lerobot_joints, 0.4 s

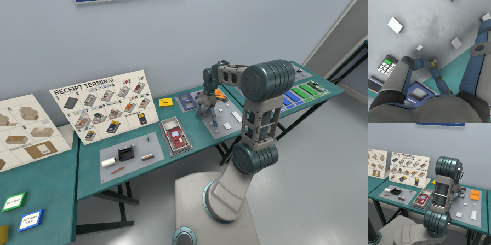R joints 42 -58 18 108 -1 54 -93, 537 -5 24, 0 1 -100, -34 94 1, 13, tips 0 -16 158, 124 0 138, 0 16 157, -124 0 138. Torso joints 477. Base. Camera 13 158 637, 59 -4 -81, -6 -100 0
{"j1.pos": 41.5, "j2.pos": -57.8, "j3.pos": 17.9, "j4.pos": 108.2, "j5.pos": -0.6, "j6.pos": 53.9, "j7.pos": -93.3, "grip.pos": 8, "thumb_x.pos": 0.0, "thumb_y.pos": -16.2, "thumb_z.pos": 158.0, "index_x.pos": 124.3, "index_y.pos": 0.0, "index_z.pos": 137.6, "middle_x.pos": 0.0, "middle_y.pos": 15.9, "middle_z.pos": 157.4, "ring_x.pos": -123.7, "ring_y.pos": 0.0, "ring_z.pos": 137.8, "t1.pos": 477.2, "forward.pos": 0.0, "left.pos": 0.0, "turn_left.pos": 0.0}

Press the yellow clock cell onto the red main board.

{"j1.pos": 41.5, "j2.pos": -57.8, "j3.pos": 17.9, "j4.pos": 108.2, "j5.pos": -0.6, "j6.pos": 53.9, "j7.pos": -93.3, "grip.pos": 1, "thumb_x.pos": 0.0, "thumb_y.pos": -13.2, "thumb_z.pos": 157.5, "index_x.pos": 124.4, "index_y.pos": 0.0, "index_z.pos": 137.5, "middle_x.pos": 0.0, "middle_y.pos": 7.3, "middle_z.pos": 157.8, "ring_x.pos": -123.8, "ring_y.pos": 0.0, "ring_z.pos": 137.8, "t1.pos": 477.2, "forward.pos": 0.0, "left.pos": 0.0, "turn_left.pos": 0.0}
